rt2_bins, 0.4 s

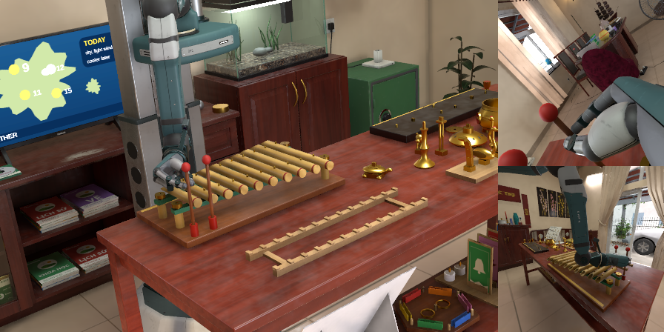R 576 -408 936, 98 -7 -18, -7 -100 -2, 0, tips 15 35 125, 16 56 126, 7 45 65. Base. Camera 1841 -1291 1551, -71 61 -36, 68 73 -10

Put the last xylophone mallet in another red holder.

0 128 128 128 128 128 128 220 128 121 128 127 136 128 128 126 132 128 128 128
